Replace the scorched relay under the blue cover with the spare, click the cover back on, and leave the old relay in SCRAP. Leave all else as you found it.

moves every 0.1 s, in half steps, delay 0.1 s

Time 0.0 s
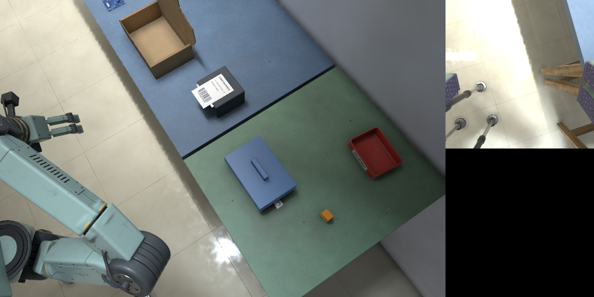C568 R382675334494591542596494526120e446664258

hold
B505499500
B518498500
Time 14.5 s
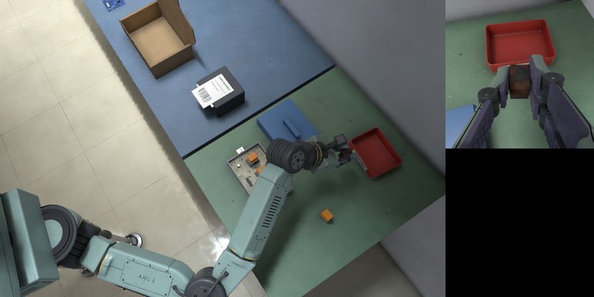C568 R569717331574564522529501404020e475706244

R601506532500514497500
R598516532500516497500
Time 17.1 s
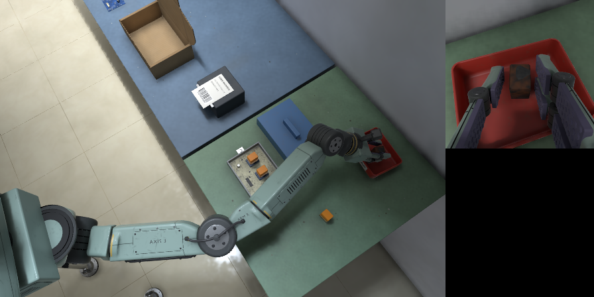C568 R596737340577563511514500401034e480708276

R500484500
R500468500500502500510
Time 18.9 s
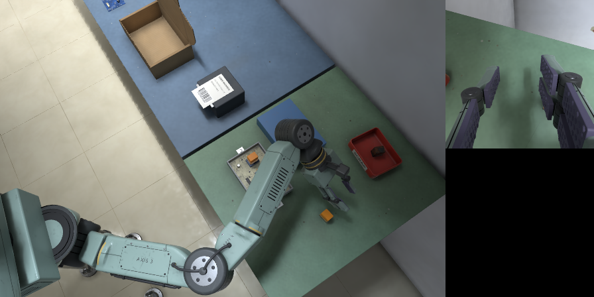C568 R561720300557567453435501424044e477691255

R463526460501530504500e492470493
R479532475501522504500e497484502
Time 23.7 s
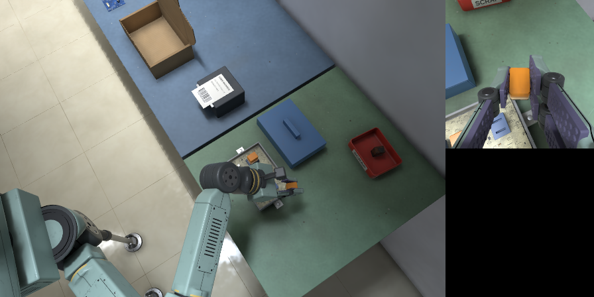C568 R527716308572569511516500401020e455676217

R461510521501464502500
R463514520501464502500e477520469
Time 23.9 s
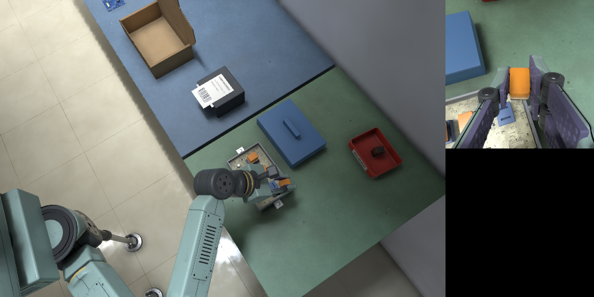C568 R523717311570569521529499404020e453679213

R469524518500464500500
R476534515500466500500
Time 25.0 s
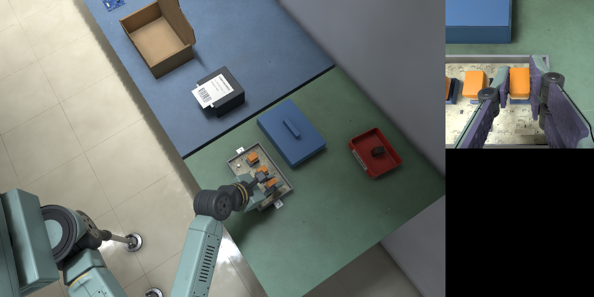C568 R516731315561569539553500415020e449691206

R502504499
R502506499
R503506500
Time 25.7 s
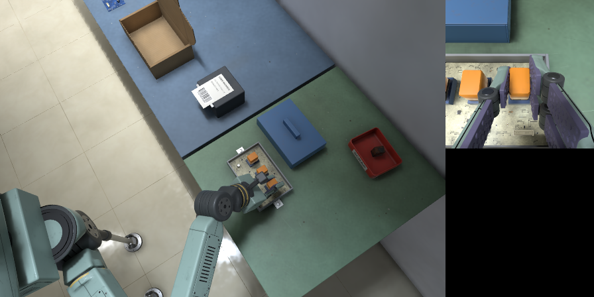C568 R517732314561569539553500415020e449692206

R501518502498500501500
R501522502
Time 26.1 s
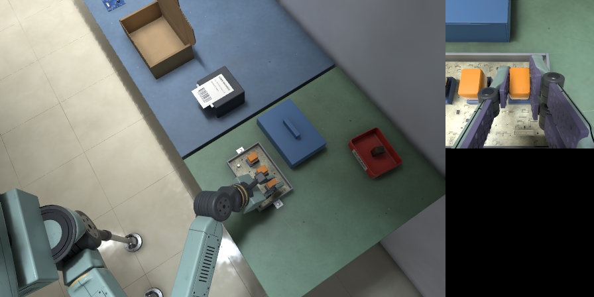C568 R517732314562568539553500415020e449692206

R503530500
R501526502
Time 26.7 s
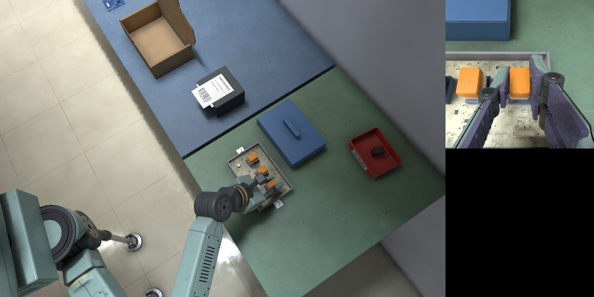C568 R517733314562568539553500415020e449693206

R500500500498500501500
R500496500
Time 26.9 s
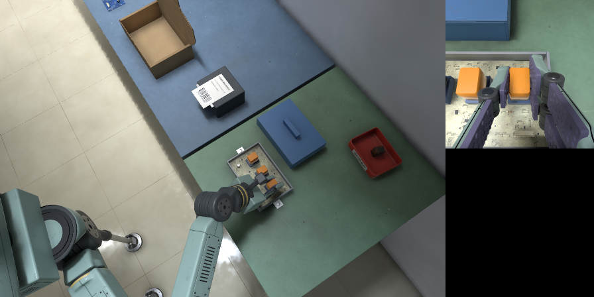C568 R517733314562569539553500415020e449693205

R500496500500500500500
hold
hold
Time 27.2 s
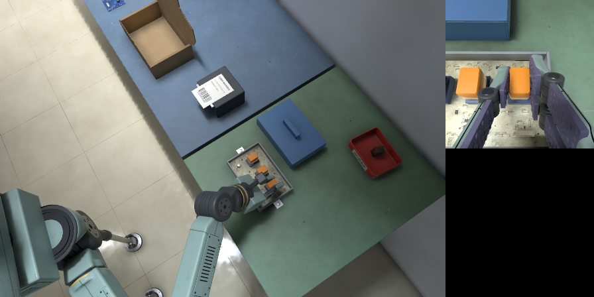C568 R517733314562569539553500415020e449693206

R500498500500500500500
R500502500498500501516
hold
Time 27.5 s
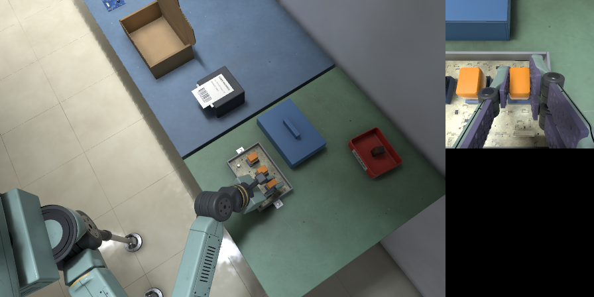C568 R517733314561569539553500415020e449693206

hold
hold
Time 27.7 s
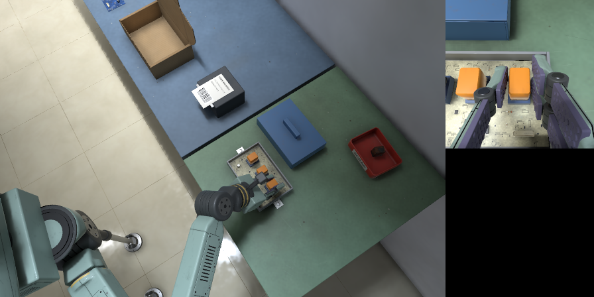C568 R517734315561569538553500415030e449693206

hold
hold
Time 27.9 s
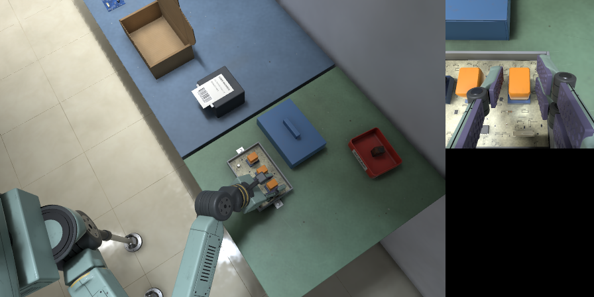C568 R517734314561569538553500415036e449693206

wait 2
R500486500
R500468500500500500540
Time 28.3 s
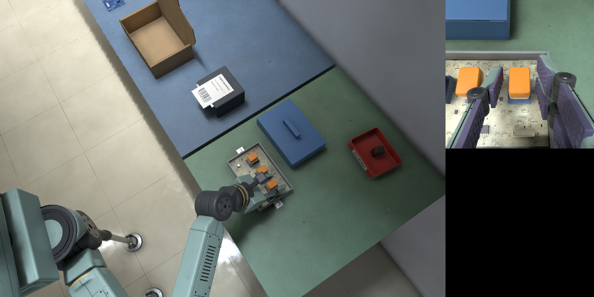C568 R517733315561569538553500415036e449693206

R501452502500500500540
R503446508500500500540e502466509
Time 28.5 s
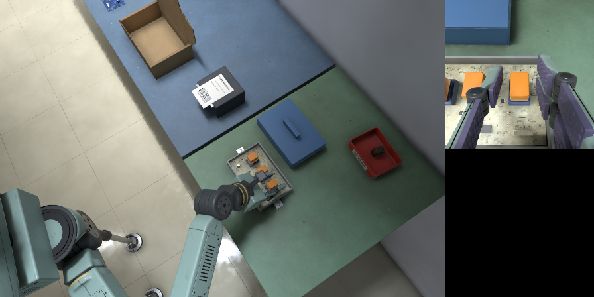C568 R517729314561569538553500415039e449691206

R513446535502500499540e521458532
R523454565502500499540e546468556
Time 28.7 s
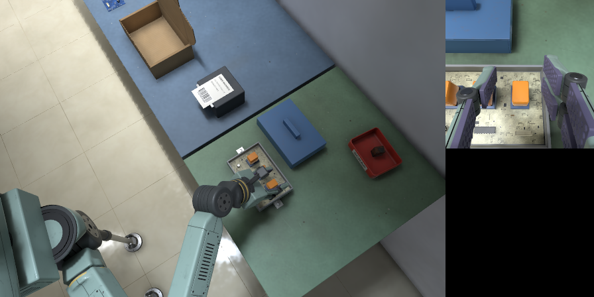C568 R517723316561569538553500415055e449687207

R531470586e561478572
R536486593e563486583
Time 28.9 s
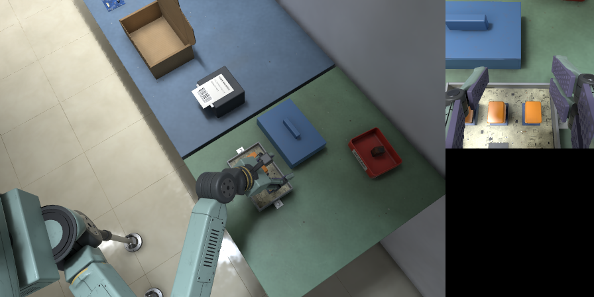C568 R520718324561569539553500415072e454683213

R536496595e559490586
R536500595502500499500
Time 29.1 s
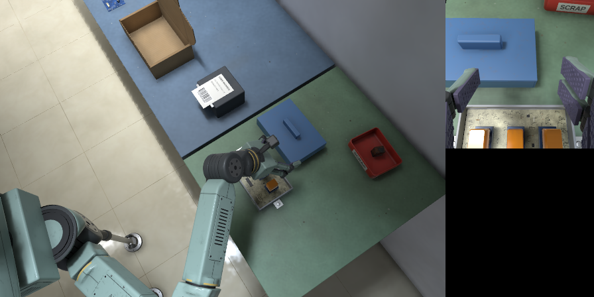C568 R525717335561569539553500416090e461681222

R535500591
R531502582
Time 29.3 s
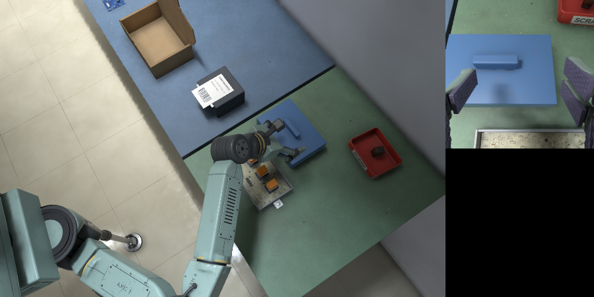C568 R528717345561569539554500416090e467681232

R522508563
R514516539500500497500
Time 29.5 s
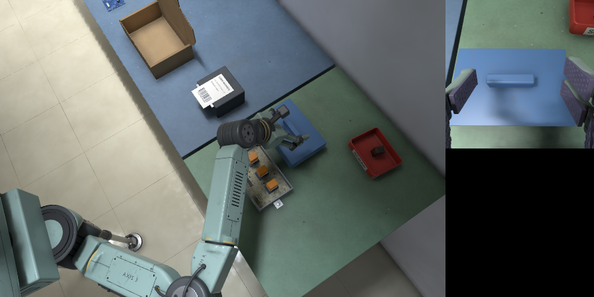C568 R531717354561569539554500416090e471681241

R509512516
hold
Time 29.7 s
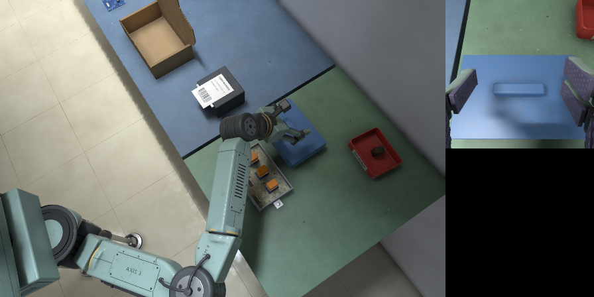C568 R533719357562568539554500416090e473682245

hold
hold
hold
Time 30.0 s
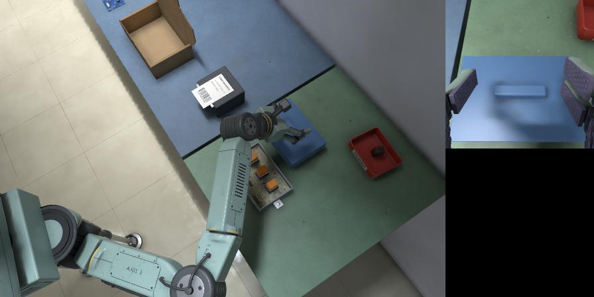C568 R533719357562568539554500416090e473682246

R498512504
R495524506
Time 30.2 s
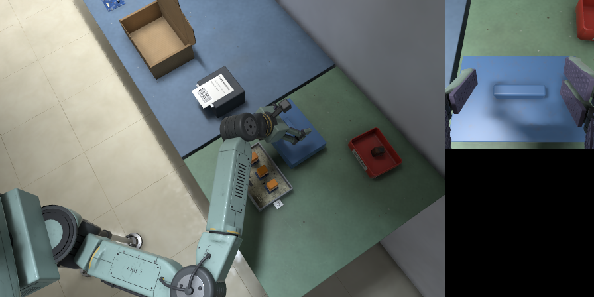C568 R533719357562568539554500416090e473682246

R496534505
R498536504502502499500
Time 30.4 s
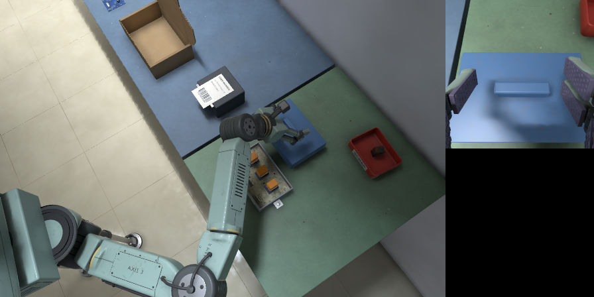C568 R532723358562568539554500416090e473683246

R498530501
R500522500500500500500
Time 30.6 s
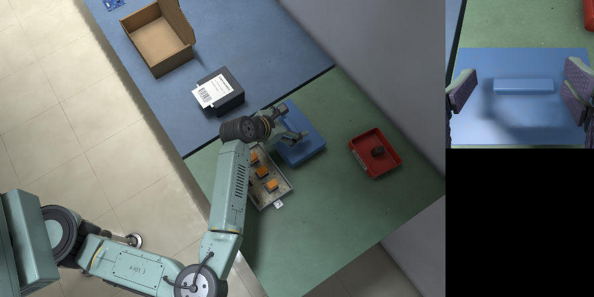C568 R532727358563568539553500415090e474685246

hold
hold
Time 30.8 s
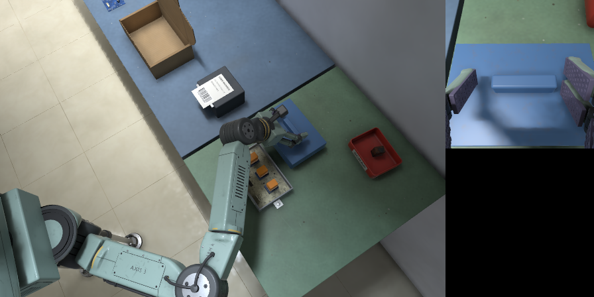C568 R532729358563568539553500415090e474687246

R500500500500500500468
hold
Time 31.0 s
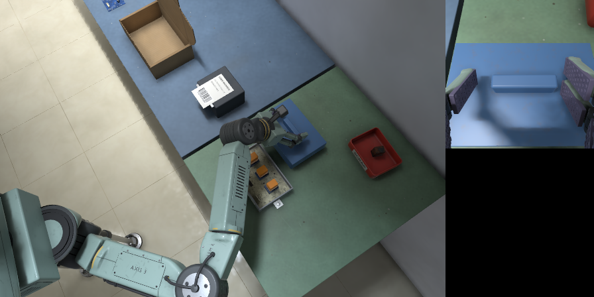C568 R532729358563568539553500415090e474687246

hold
hold
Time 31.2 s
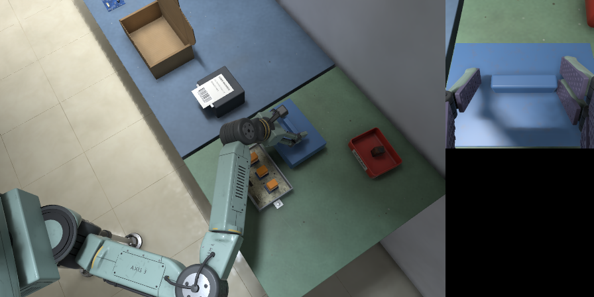C568 R532729358563568539553500415080e474687246

hold
hold
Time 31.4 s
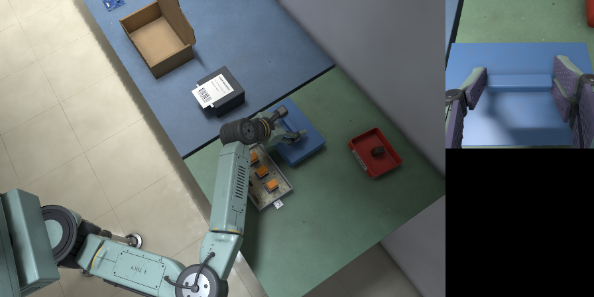C568 R532729358563568539553500415070e474687246

hold
hold
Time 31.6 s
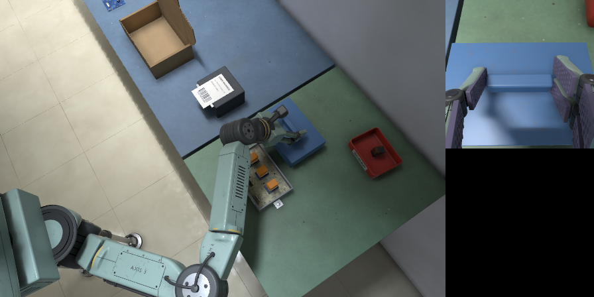C568 R532729358563568539553500415069e474687246

hold
hold
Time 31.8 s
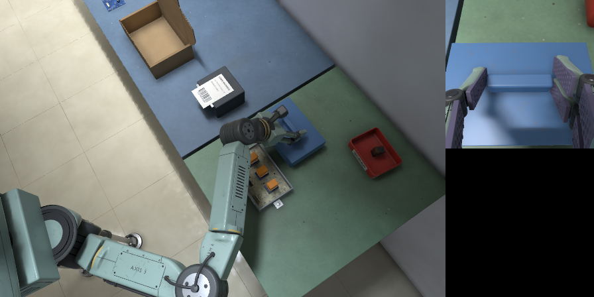C568 R532729358563568539553500415069e474687246

R500484500
R500466500
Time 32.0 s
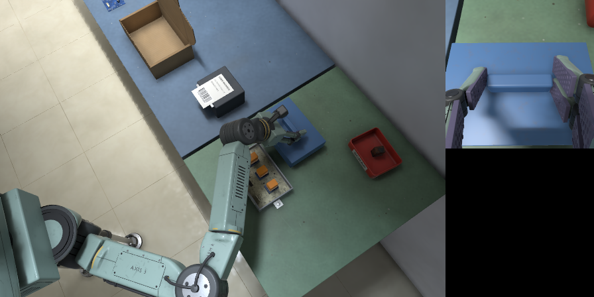C568 R532728358562568539553500415069e474687246

R500436500
R496418495
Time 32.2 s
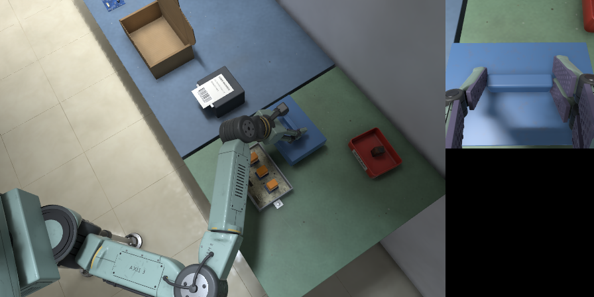C568 R532723358562568539553500415069e474685246

R480422473
R464436447e469462448
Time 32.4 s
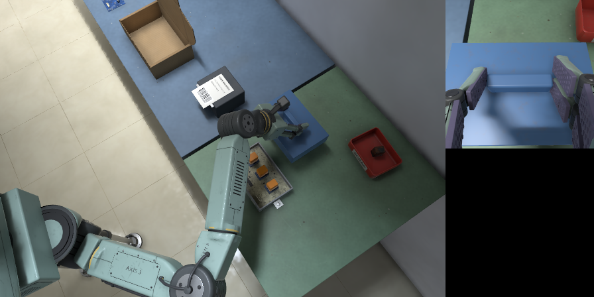C568 R531714357562568539553500415069e473681246

R449464428e461474427
R442486418
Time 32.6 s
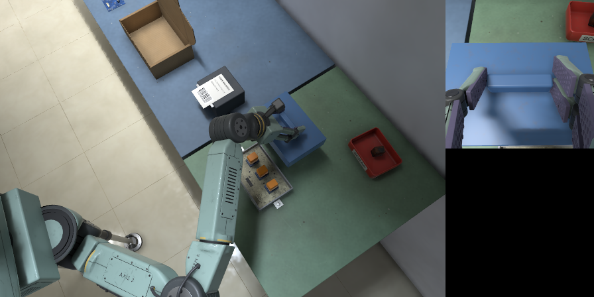C568 R527708350563567539553500415069e470677241

R440498415
R440504415
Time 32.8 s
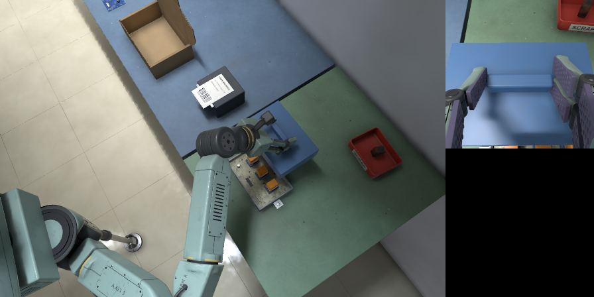C568 R520707341563567539553500415069e465675231

R441514417
R447528425
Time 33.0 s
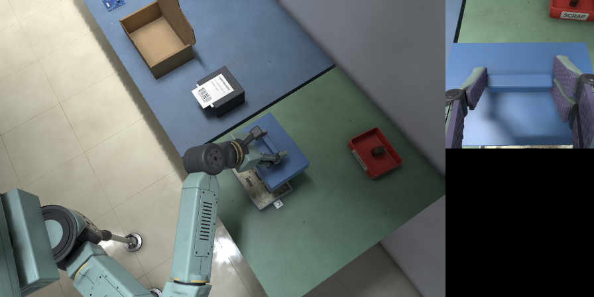C568 R513708332563567539553500415069e459676222

R468544454
R487556482
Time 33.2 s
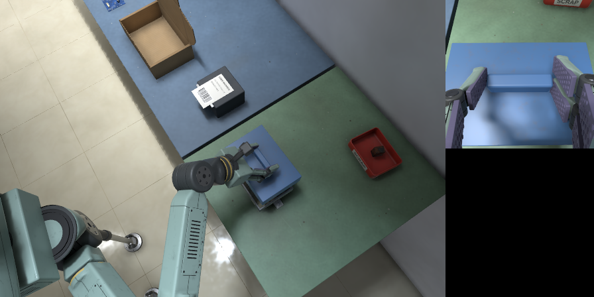C568 R508711324563567539553500415069e453679214

R496550498
R500532500
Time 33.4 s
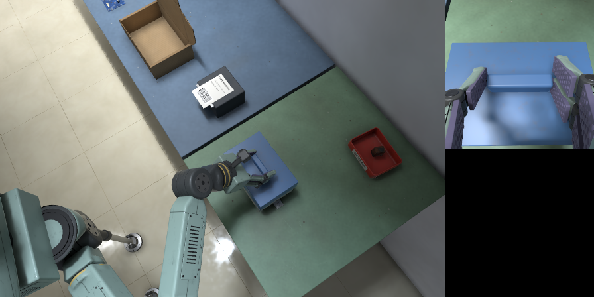C568 R507717324563568539553500415069e452682211

R499514498
hold
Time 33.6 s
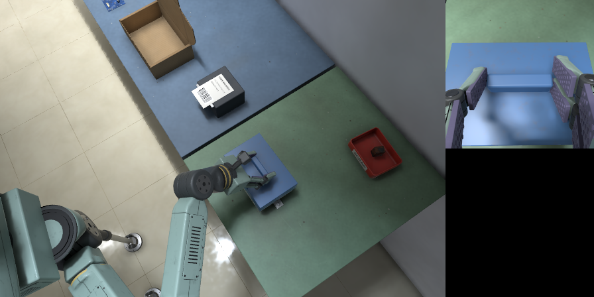C568 R507720324563568539553500415069e452684211

R498500501
hold
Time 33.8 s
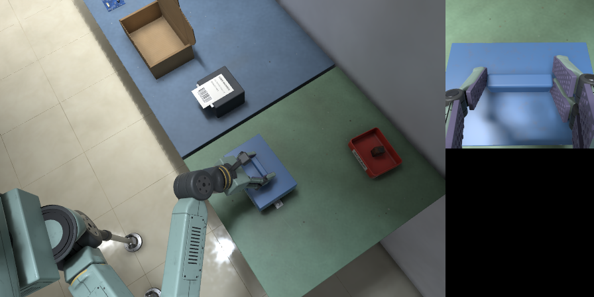C568 R507720323562568539553500415069e452684211

R500500500
R502502499
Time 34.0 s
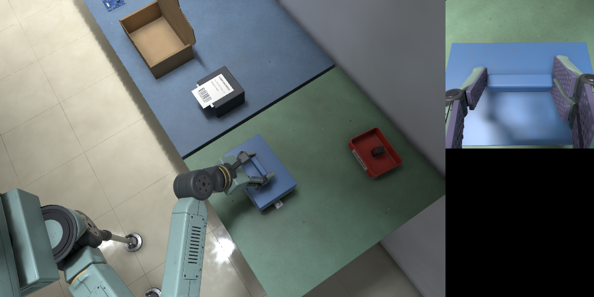C568 R507720324562568539553500415069e452684211

R502506499500502500500
R500508500
